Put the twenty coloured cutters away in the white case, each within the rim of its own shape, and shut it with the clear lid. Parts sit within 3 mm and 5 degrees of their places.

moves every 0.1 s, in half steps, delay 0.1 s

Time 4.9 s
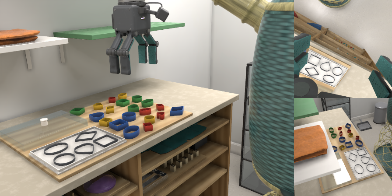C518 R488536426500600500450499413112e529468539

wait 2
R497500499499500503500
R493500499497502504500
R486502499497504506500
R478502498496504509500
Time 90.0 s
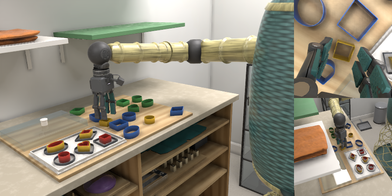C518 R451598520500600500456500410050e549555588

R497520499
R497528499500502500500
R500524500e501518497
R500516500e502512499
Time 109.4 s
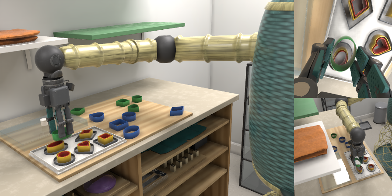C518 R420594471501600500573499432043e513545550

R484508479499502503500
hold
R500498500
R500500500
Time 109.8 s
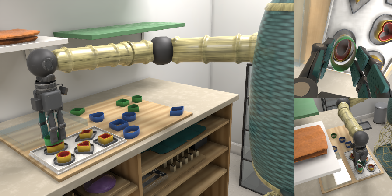C518 R417595467500600500573500431043e509545543

hold
hold
R501500502
R501500502
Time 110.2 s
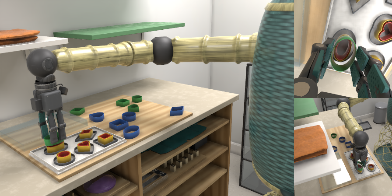C518 R417595467500600500573500431043e509545543

hold
hold
R498504501500498500500
R498510501
R498516501
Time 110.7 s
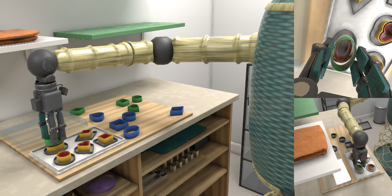C518 R416596467500600500573500432043e509545544

R500518500
R500522500
R501524502e504518503
R501520502
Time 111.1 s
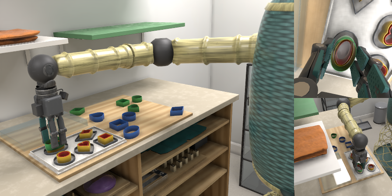C518 R416600468500600500573500432043e509547544

R500514500
hold
hold
hold
hold
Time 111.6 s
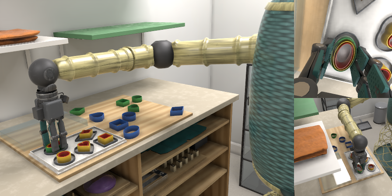C518 R416603468500600500573500432043e509549544

R500502500500500500516
hold
hold
hold
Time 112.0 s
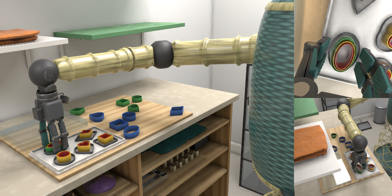C518 R416603468500600500573500432059e509549544

R502486499
R502464499e497484499
R507456510500496500500e508482514
R521468530500490500500e518484533
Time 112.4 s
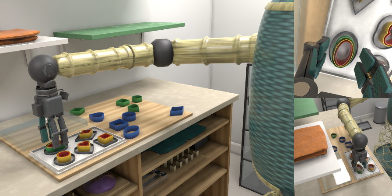C518 R417598468500600500574500432059e509547544

R537484557500484500500e533492557
R550494577500476500500e547498575
R558498587500470500500e559504584
R562500590499470498500e562504582
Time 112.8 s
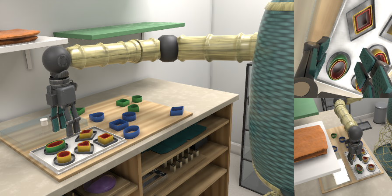C518 R425595481499600500583501444059e516545555

R563502591499470498500e569502583
R562502590499470498500e571502578
R562500590501470497500e574498574
R563500591502470499500e576500570
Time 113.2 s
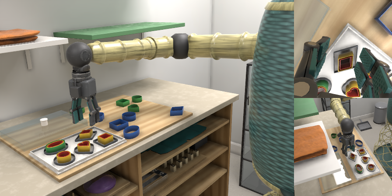C518 R438595500499600499593500464059e531546573

R563500591500470500500e579500567
R561500592499470498500e581498563
R560500590501470497500e580500557
R560500590501470497500e580498552
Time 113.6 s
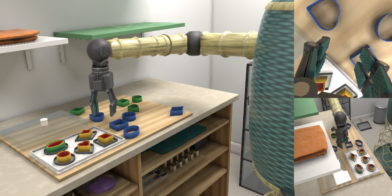C518 R452595520499600500599501485059e548546588

R562498590502472499500e586496551
R561498588500472500500e589496548
R562498590499470498500e589496543
R562500590501470497500e586494538
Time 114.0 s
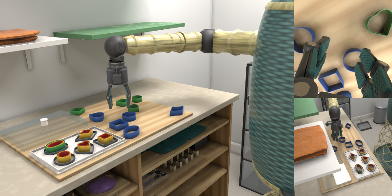C518 R465595540499600500600501508059e567545599

R553506578502474499500e578500531
R538518559500482500500e559504521
R523522535499488498500e532510510
hold
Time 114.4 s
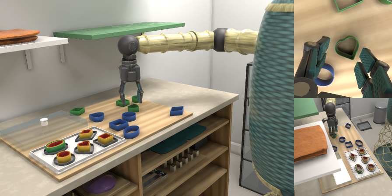C518 R476598555500600500597500524059e583545606

hold
hold
hold
R500500500
R500502500
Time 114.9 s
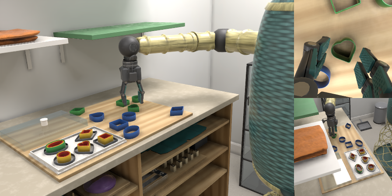C518 R476598556500600500597500526059e585546606

R500514500
R499526498502502499500
R499528498
R499522498
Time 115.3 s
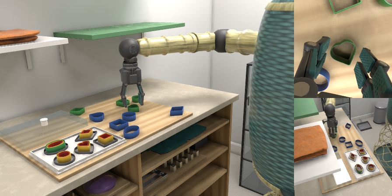C518 R476601556501600500597500525059e585547606

R502510499
R502502499
hold
hold
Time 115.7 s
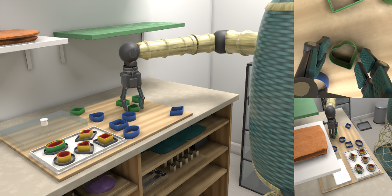C518 R476604556501600500597499525059e585548606

hold
hold
R499498498
hold
hold
hold
R501500497500500500485
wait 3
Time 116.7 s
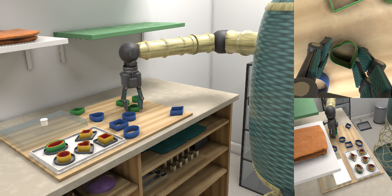C518 R476604555501600500597499525047e584547606

R500484500e500500500
R500460500501500502495e500492500
R495448487
R485452463500502500500
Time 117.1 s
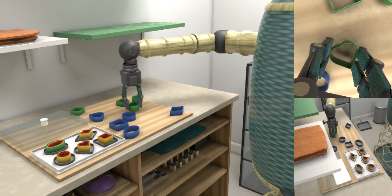C518 R476601555500600500597500525047e585547606

R474470435499504498500e448490483
R464488412500504500500e429500472
R460498396500504500500e421504467
R459498393500506500500e416502461
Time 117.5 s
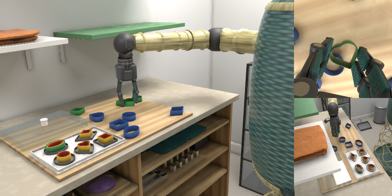C518 R471594543500600500597500523046e575544602

R459500395500506500500e416504457
R459500397498504501500e419500455
R459500395498504501500e419500450
R459500395500506500500e419502446
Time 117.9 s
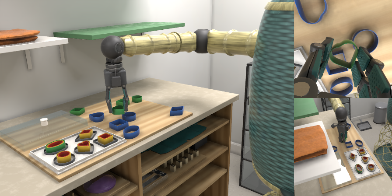C518 R462594520500600500598500519046e556544593

R459500395501506502500e421504442
R459500395499504503500e425500440
R459500395498504501500e423502432
R459500395500506500500e426502430
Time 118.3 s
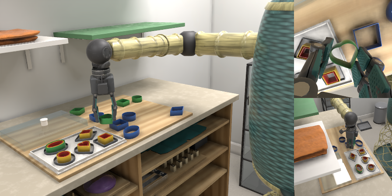C518 R453594498500600500599500515046e539544581

R458500396e429500427
R459500395499504503500e432500423
R464502408499504503500e442500429
R474510430498504501500e461508448
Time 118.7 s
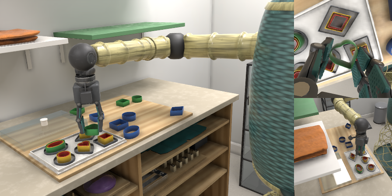C518 R443594472500600500599500511046e520545561

R484510461498502501500e479510470
R494508485
hold
hold
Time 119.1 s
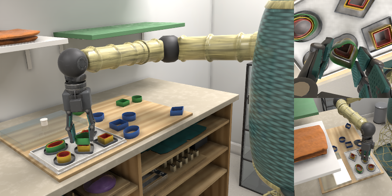C518 R440596465500600500600500510046e517546557

R500498500
R500502500
R500510500
R500520500500502500500
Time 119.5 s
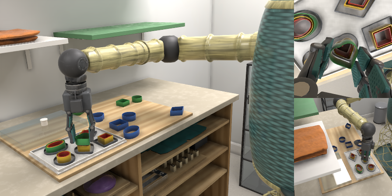C518 R440596465500600500600500510046e517546557

R502526499
R502526499
R500522500e499514498
R500514500e499514498
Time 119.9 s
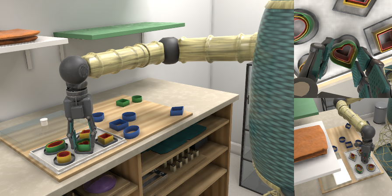C518 R440601465500600500600500509046e517548557

hold
hold
hold
hold
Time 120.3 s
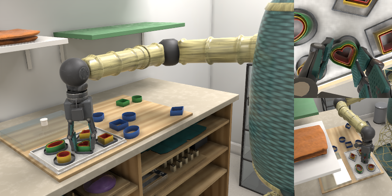C518 R440603465500600500600500509046e517549557

R500500500500500500510
R500500500500500500506
hold
hold
R500488500
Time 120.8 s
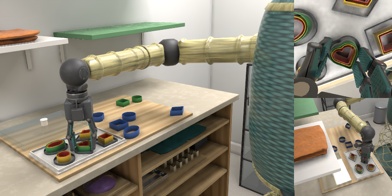C518 R440603465500600500600500509053e517549557

R500464500
R497454511499494503500e506476511
R490462532500484509500e514482522
R481478562502472512500e532492542
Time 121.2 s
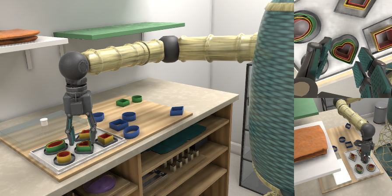C518 R440596466498600500599502513053e519545559

R474486587503460519500e543492554
R469490598505452522500e552488563
R471494602508450523500e557492565
R470492600509452525500e556498558
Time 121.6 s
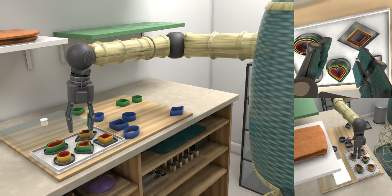C518 R435593482486599500592513538053e526543568

R468490601511452524500e557496556
R470494600512452523500e558494553
R471496602515454524500e559502550
R470494600518454525500e556500545
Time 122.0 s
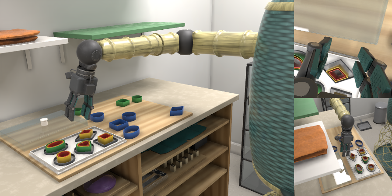C518 R428592504469595500569522569053e539543581

R470496600520454525500e557504542
R470496600522456524500e555504539
R470498600524458523500e553504535
R468502601526458523500e548504531
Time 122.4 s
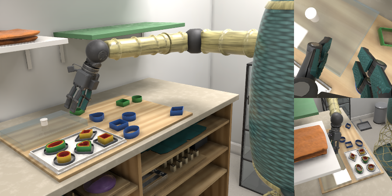C518 R422591526453588500538520590053e551543590

R470502600527458524500e550508530
R475510588525466521500e539512522
R481522567520476516500e528518514
R486526537513484511500
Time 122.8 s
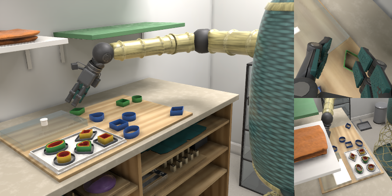C518 R415591547439580500507506600053e560544596

R494514514
hold
hold
hold
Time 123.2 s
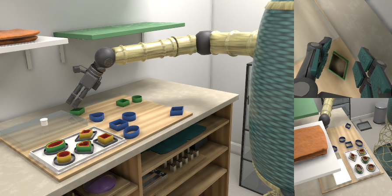C518 R414595553436577500500500600053e562546597

hold
R500514500
R500528500
R500530500
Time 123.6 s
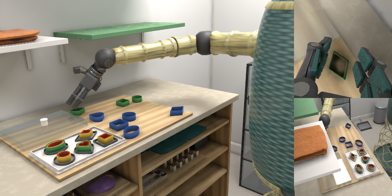C518 R414597553436577500500500600053e562547597

R500524500
hold
hold
hold
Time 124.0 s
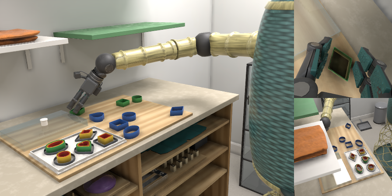C518 R414601553436577500500500600053e562548596

R500500500500500500485
hold
hold
hold
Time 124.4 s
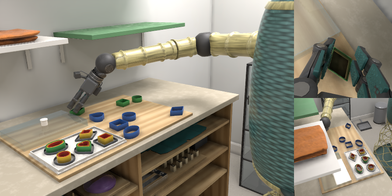C518 R414601553436577500500500600041e562548596

R499486498e497500499
R499460498500500500496e501488502
R504446486e498478501
R513452466500498500500e501480502
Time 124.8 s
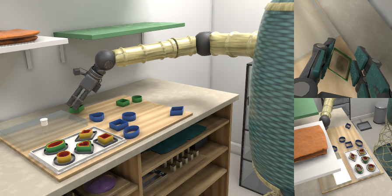C518 R414596553436576500500500600040e562548597

R522470439500494500500e495486498
R529486419500492500500e497492499
R533496405500492500500e494498497
R535500400500490500500e487500493
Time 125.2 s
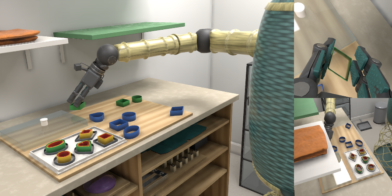C518 R419590539435576497496500600040e562544597

R535500400500490500500e484504491
R534500402499490498500e480506488
R534500402499490498500e477498487
R534502402500490500500e473502483
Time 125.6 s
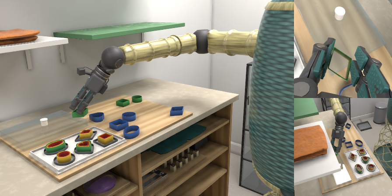C518 R426590517436577493489500599040e559545595

R534500402500490500500e473504483
R536498401499492498500e469504480
R532506412499492498500e468506479
R522512436500494500500e479508486
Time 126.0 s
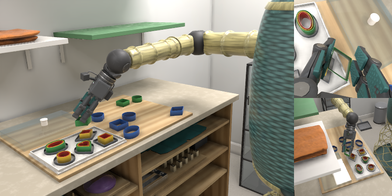C518 R434590496437577489483500599040e553545591

R513514461
R505508484500498500500
hold
hold
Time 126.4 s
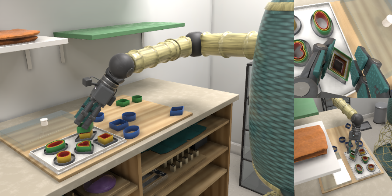C518 R436593489437577488480500598040e549547589

hold
R499502503
R499508503
R498514501
R500518500
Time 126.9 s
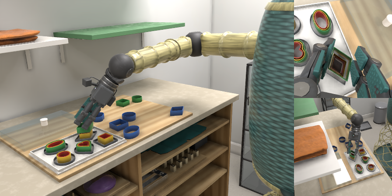C518 R436593490437577487480500598040e549547589

R499522498e498516496
R499524498e498518496
R499522498e498516496
R500514500
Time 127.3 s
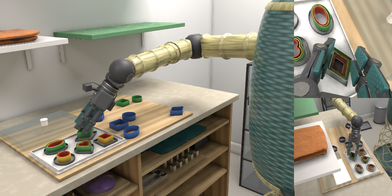C518 R436598490437577488480500598040e549549588

R500506500
hold
hold
R500504500500500500517
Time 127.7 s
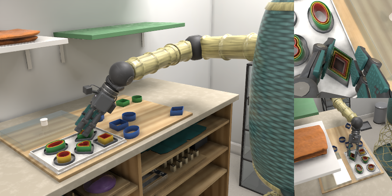C518 R436600489437577487480500598040e549551588

hold
R500502500
hold
R500486500
